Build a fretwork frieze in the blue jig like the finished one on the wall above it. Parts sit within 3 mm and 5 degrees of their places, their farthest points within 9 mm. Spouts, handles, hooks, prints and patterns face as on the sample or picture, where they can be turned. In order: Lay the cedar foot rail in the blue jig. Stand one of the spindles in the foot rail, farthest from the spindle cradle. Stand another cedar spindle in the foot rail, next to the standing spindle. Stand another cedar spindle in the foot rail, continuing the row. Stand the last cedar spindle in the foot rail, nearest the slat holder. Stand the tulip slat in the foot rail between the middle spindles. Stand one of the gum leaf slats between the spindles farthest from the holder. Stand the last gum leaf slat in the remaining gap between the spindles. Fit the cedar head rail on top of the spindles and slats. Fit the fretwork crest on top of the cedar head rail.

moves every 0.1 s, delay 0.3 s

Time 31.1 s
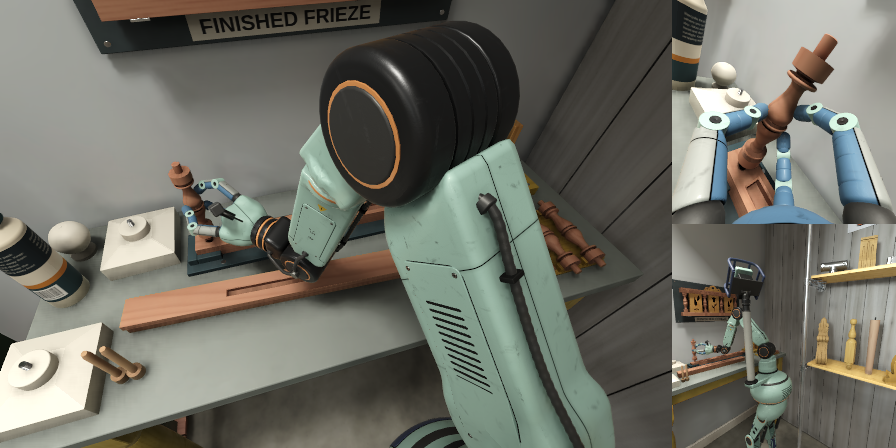C549 R438609358413499549549499587033t500473646i518510646m477512646e517532300 E483549

R500505500
R500506500
R500506500
R500506500
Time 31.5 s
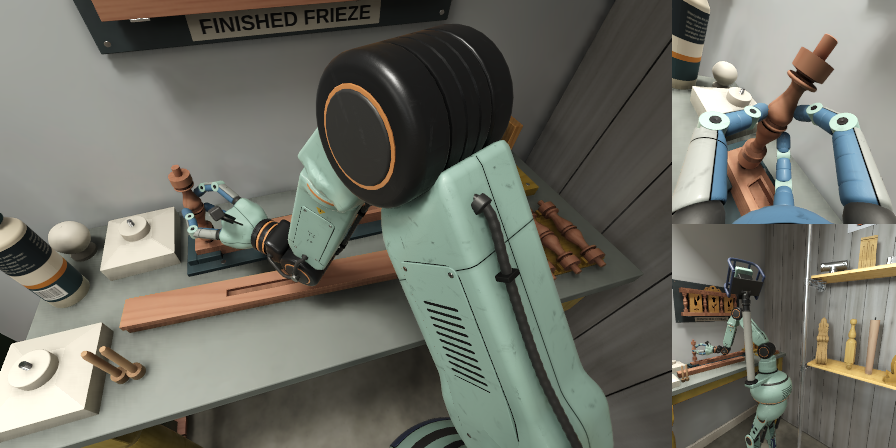C549 R438610358413499549549498587033t500473646i518510646m477512646e516532300 E483549

hold
R500503500
hold
Rm507493496
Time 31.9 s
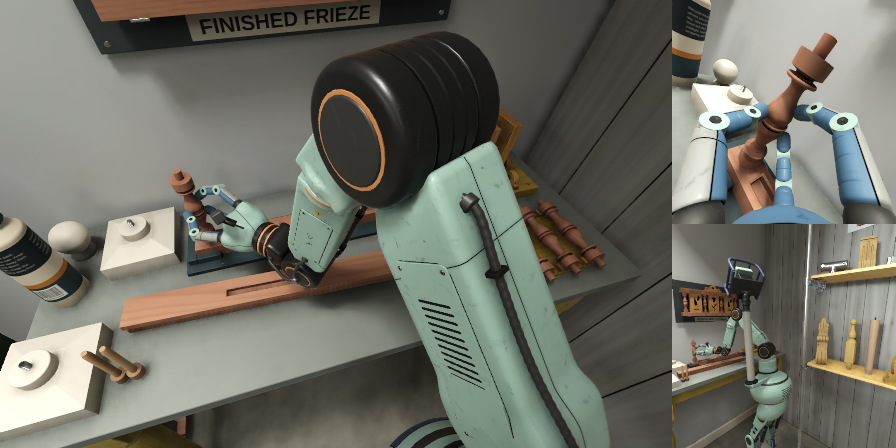C549 R438612358413498549549498587033t500473646i519510646m478512646e515534302 E483549

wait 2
R500505500
R500508501
R500509501
R500509501
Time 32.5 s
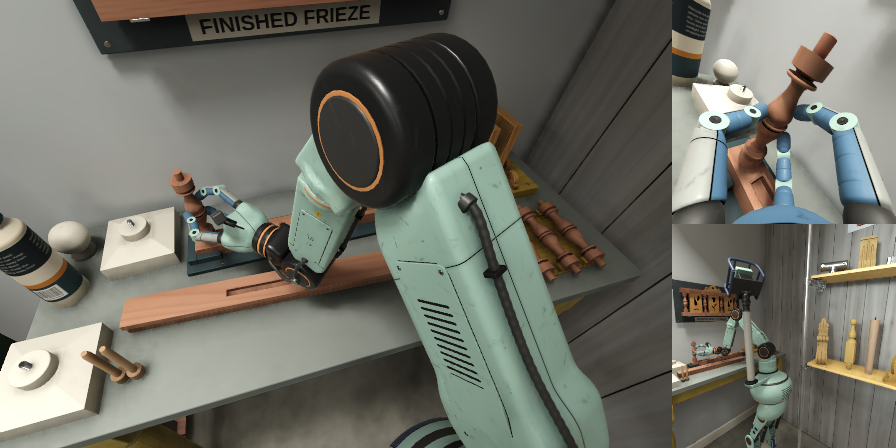C549 R438612358413498549549498587033t500472646i519510646m478512645e515534302 E483549

R500506500499500500500m506493497
hold
R500503500
R500501500
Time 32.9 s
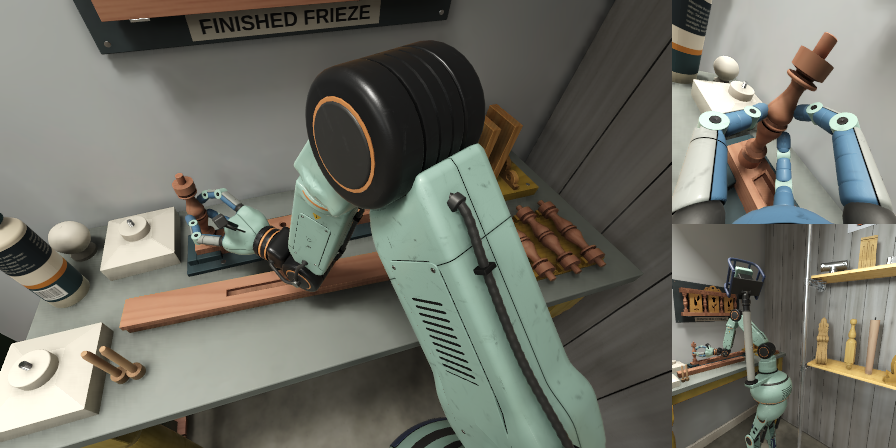C549 R438615358413498549549498587033t500472646i519510646m478512645e514536304 E483549

hold
R500501500
hold
hold
